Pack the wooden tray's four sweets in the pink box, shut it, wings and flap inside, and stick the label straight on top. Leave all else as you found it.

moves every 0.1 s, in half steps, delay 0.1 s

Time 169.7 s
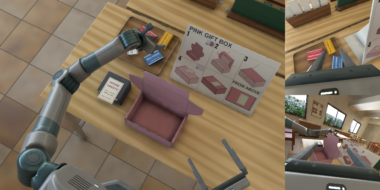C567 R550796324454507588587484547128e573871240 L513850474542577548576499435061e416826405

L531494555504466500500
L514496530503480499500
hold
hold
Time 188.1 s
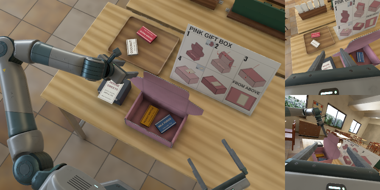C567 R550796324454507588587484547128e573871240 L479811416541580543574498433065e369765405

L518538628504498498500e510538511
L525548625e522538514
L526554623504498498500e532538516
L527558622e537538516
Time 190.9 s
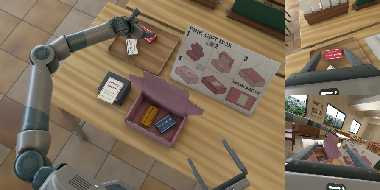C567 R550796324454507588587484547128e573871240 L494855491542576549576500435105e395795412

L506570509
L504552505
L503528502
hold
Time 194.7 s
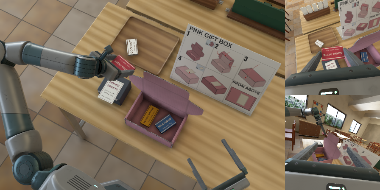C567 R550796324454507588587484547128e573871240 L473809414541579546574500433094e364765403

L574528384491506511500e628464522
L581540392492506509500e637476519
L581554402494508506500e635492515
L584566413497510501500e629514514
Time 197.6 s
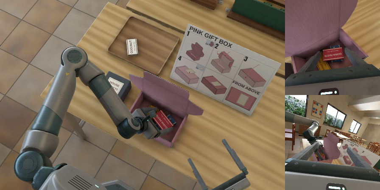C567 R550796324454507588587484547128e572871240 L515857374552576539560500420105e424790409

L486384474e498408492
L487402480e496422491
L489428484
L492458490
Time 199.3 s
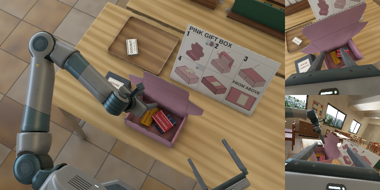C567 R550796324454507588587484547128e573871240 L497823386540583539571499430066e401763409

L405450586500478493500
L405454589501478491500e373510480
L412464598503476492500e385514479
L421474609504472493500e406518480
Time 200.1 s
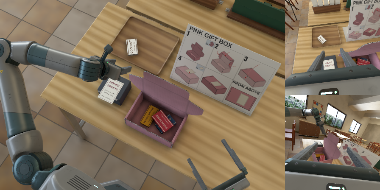C567 R550796324454507588587484547128e573872240 L470813420533580551588493454066e366767404

L508556621505462503500
L513562617507462504500
L516568612507464504500
L517570611507464504500e580534523
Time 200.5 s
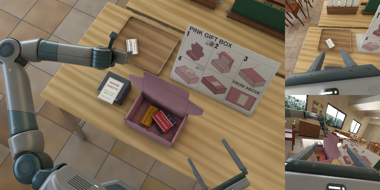C567 R550796324454507588587484547128e573871240 L470822442519579558596496474066e372772407

L518574606505464503500e584536521
L520578603505464503500e586534517
L519584597505466503500
L518586587505470503500
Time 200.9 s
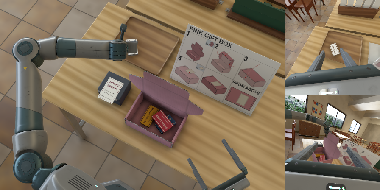C567 R550796324454507588587484547128e573871240 L473835461504578562600499495066e386778411

L513578565503478502500
L509564539504486500500
L505540518
L504518505503498499500
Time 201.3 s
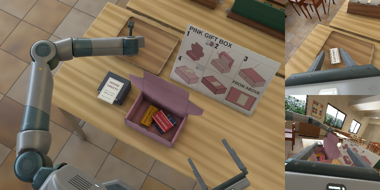C567 R550796324454507588587484547128e573871240 L475848474493577563599501510066e397785412

hold
hold
hold
hold
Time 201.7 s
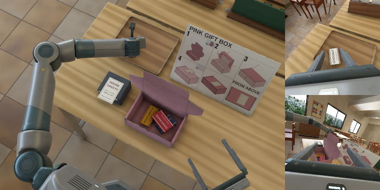C567 R550796324454507588587484547128e573871240 L476851475492576564599500511066e399786412

L498524499
L500550500
L501574503
L502578504
L501568503
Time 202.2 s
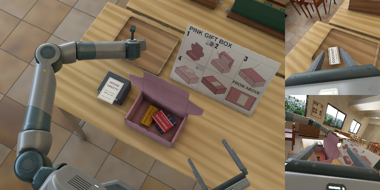C567 R550796324454507588587484547128e573871240 L476858475492576564599500511066e400790412

L498552503
L499528502
hold
hold
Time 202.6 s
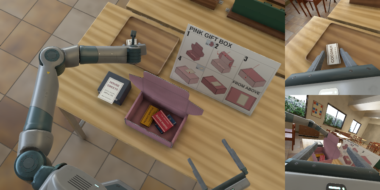C567 R550796324454507588587484547128e573871240 L476868476492577564599500511066e401796412

L498498499
hold
hold
L498498499500500500476
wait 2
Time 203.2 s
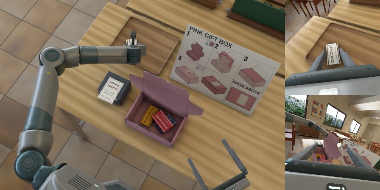C567 R550796324454507588587484547128e573871240 L476868476492576564599500511051e401796412

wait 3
R506488509493506500500 L495472492e497480501
R515478521485514502500 L491442485
R526460538473524502500 L479410465498500499500
R534450548465532503500 L469398445
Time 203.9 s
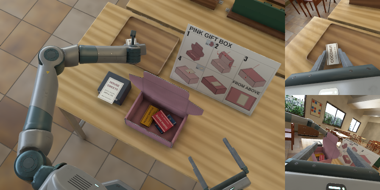C567 R551794326456510589588486545128e576868240 L476865475493576564599500511051e400794412

R536446551462536504500 L461404435
R534446548463538505500e617320503 L459420431497498501500
R531450544465536506500e598318496 L459434431496498500500e458460492
R528456537469536504500e574332514 L461442430
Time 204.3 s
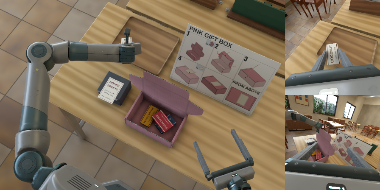C567 R557786334473529592596496529128e596842241 L471849465493577564599500511051e391786412

R526458533473536504500e549356538 L463448429
R521462530476536504500 L463454429497498501500
R518460531476540504500 L464456422497498501500
R517460530475542503500 L467458415496498502500
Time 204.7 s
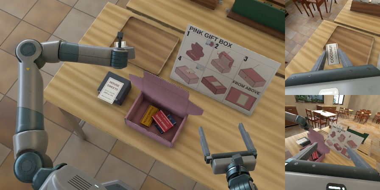C567 R562780341491544589600503508128e606816246 L464840453493578563599499511051e384780411

R515458529473544502500 L470460405
R513458527472544499500e492368597 L477464391496498502500e499474497
R512460526472542499500e488366575 L486470377496498502500e521458497
R510466518478536498500e487386551 L498482366e548428492
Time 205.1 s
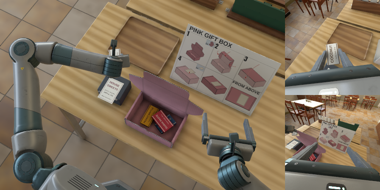C567 R565773347512558580598504483128e607795264 L460833438493579561599500512051e381776410

R507474512484528499500e486420536 L511494360497498505500e577406490
Re492458521 L528506359e609392482
L541512362498500506500e632408480
R501498498 L552518367498504506500e646420472
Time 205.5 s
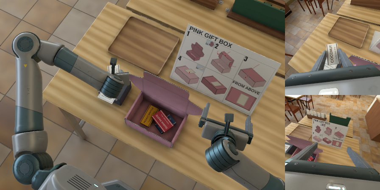C567 R566769350526567570594500465128e605779271 L461832415491579561599501512051e391762408

L564520374498508503500e652440466
L580520385499516502500e649462467
L594520397499522502500e644488468
L609520411500530500500e632506468
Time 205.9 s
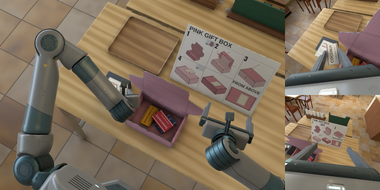C567 R567769350526567570594500465128e605778272 L472835394492579561600504508051e416750403

L622520424499538497500e615514469
L631522436500546496500e597520471
L635526448502552494500e579526477
L635536460503554492500e564536486
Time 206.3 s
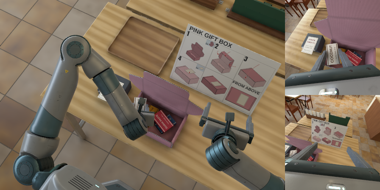C567 R567769349526567570594500465128e605778272 L495839379507578562599504484051e442752396

L625554468503554492500e553558496
L598578477502542494500e541584510
L565594484502530494500
L533588493500516496500
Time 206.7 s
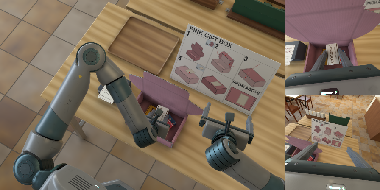C567 R567769349526567570594500465128e605778272 L515850374526577558591501458051e450764395

L512566496
L502536497501504498500
hold
hold
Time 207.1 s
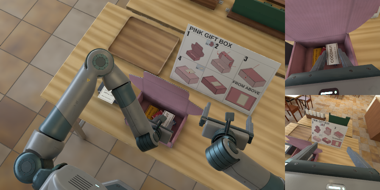C567 R567769350526567570594500465128e605778272 L518860373530577557588500453051e453771396

L497500501
hold
hold
hold
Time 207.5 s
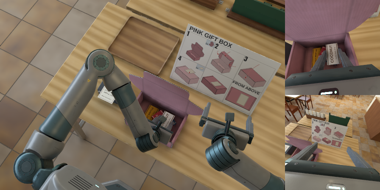C567 R567769349526567570594500465128e605778271 L518861373530576557588500453051e453772396

hold
R494496498
hold
R494496498
R494496498
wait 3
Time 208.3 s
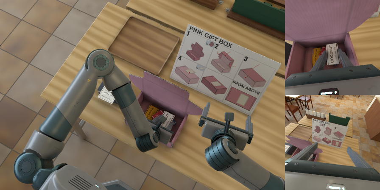C567 R566768349526567570594500465128e605778272 L518861373530576557588500453051e453772396

L498498499500500500511
hold
hold
hold
L497486501
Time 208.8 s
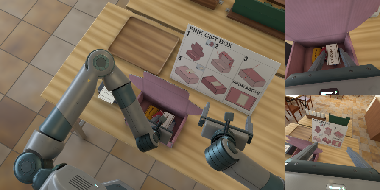C567 R566768349526567570594500465128e605778272 L518861373530577557588500453062e453772396

L497460501e487468501
L491426504e473440502
L482396510e455420504
L468382520e432416509
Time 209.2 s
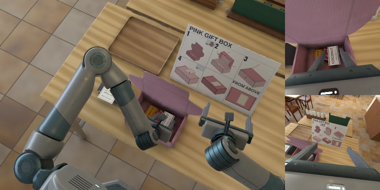C567 R566768349526567570594500465128e605778272 L517851374530577557588500453062e449764396

L454378535e408414515
L441384543e388418519
L432390551500500500500e375428517
L425396554501502498500e364440515
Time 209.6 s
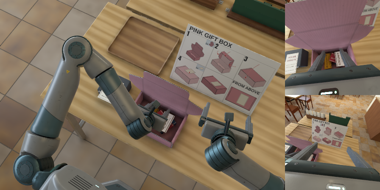C567 R566768349526567570594500465128e605778272 L510833380531577557588500452062e437753398

L422400559e358450511
L420400558e355458507
L421400561503502499500e355464500
L423400558503504499500e355472493
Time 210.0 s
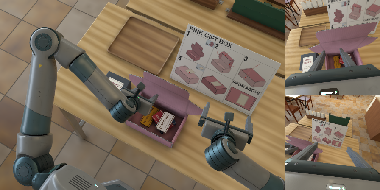C567 R566768349526567570594500465128e605778272 L497816390532576557587500451062e413743400

L421400556504506498500e352480486
L422398555505508496500
L420396551507510497500
L419396548508510495500
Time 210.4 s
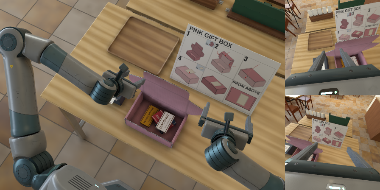C567 R566768349526567570594500465128e605778272 L484799400535574557585499448062e388738398

L418396543508512495500
L419396541508514495500e373518464
L419396538509516494500
L426404534509514494500
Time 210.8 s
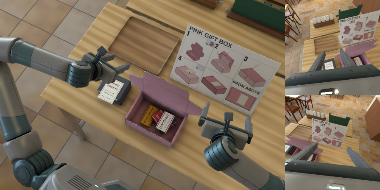C567 R566768350526567570594500465128e605778272 L471781407542571557581500441062e364741393

L438422527508512495500
L458446518507510497500
L477470509
hold
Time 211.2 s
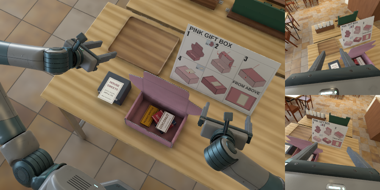C567 R566768350526567570594500465128e605778272 L460769412548567556576500435062e347746388

hold
hold
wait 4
L500500496
hold
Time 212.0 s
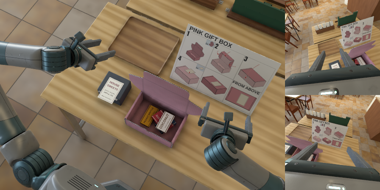C567 R566768350526567570594500465128e605778272 L460768412548567557576500435062e347746387

hold
hold
hold
B492502503
B478504508
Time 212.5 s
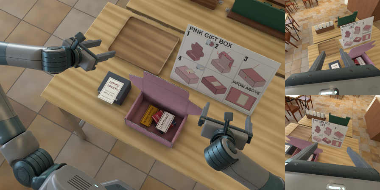C567 R566769350526567570594500465128e604778272 L460769412548567557576500435062e346746386

B463507513
L489490488 B453509517
B447510519
B449509518
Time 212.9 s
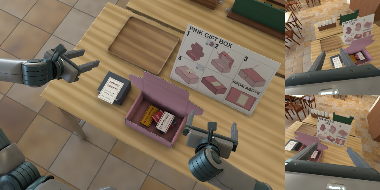C567 R547767340523566571595500470128e591777265 L439768397545567559579500439062e327746367

B458507515
B471505511
B487502505
hold
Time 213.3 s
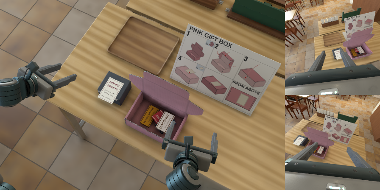C567 R536768333520567572596500473128e582778260 L426768387544567560581500441062e316746354

hold
hold
hold
hold
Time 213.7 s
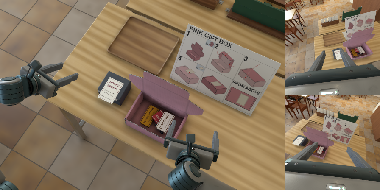C567 R537769335520567571596500473128e582778260 L427769388543567560581500441062e316746354

hold
hold
hold
hold
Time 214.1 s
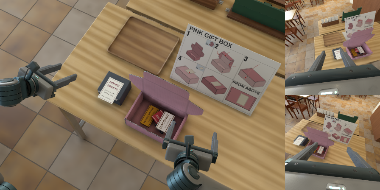C567 R537768334520567572596500473128e582778260 L427768388543567560581500441062e316746354

hold
hold
R515520507497500505500e511508471 L508512505500508500460
R532546520492498512500e520514442 L521528516499520502460
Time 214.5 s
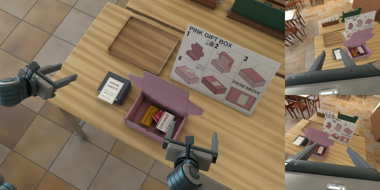C567 R537768334520567572596500473128e582778260 L427768387544567560581500441060e316746354

R552576533490498520500e526534426 L539550528500534504460
R564594541487498525500e524552432 L555564537500546504478
R571604545487498527500 L564580545500556504500
R572608546484496528500 L568588550498562506500
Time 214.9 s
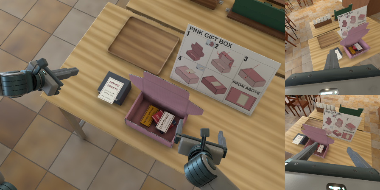C567 R547783341510574566596511474128e586785248 L435779394555569547564502423000e316754358

R572608546486496529500 L568592550498564506500
R571608545484498528500 L569592549500566504500
R572608546486498526500 L569592549500566504500
R570608547486498526500 L567592547500566504500
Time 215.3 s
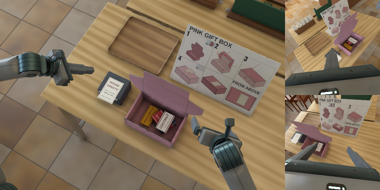C567 R558800348497580560594523474128e587794244 L445793401565572526535503406000e320762364

R569608549486498526500 L566592549500566504500
R567608547486498526500 L566592549500566504500
R564608548487498525500 L563592550500566504500
R560606548488498523500 L561592549500564504500
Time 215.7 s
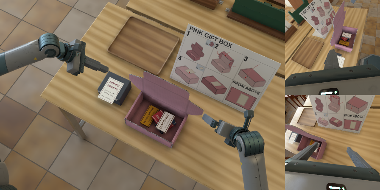C567 R570818357482584552589536473128e586802246 L457809410567574499496502400000e334772373

R550588541490500520500 L557586544500560504500e646548543
R536568533493500515500 L550576537500554504500
R520538517 L537556528501542503500
L524538518501530503500
